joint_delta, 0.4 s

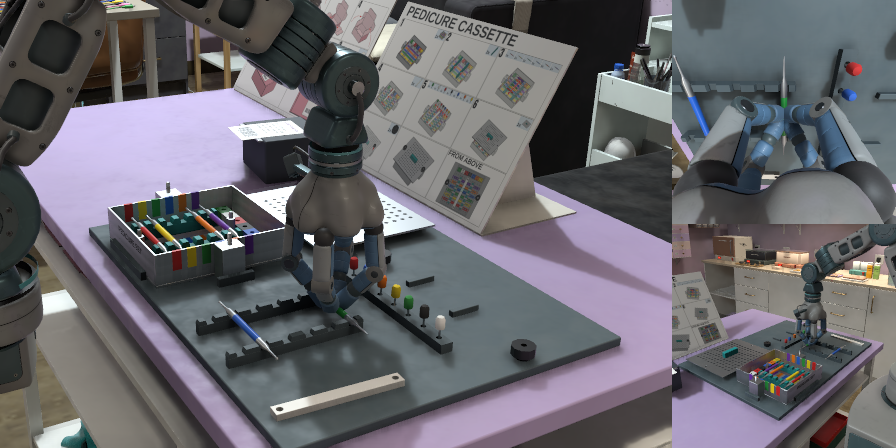R joints 76 -73 23 106 0 51 43, 482 -176 40, 1 0 -100, 71 -70 0, 2, tips 0 -11 154, 10 0 155, 0 11 154, -11 0 155. Torso joints 553. Base. Camera -19 -1006 544, 48 79 -39, 86 -51 2

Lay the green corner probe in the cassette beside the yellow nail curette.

R498501490499500512501498t500518488i471500477m500473479r529500479 B500500500
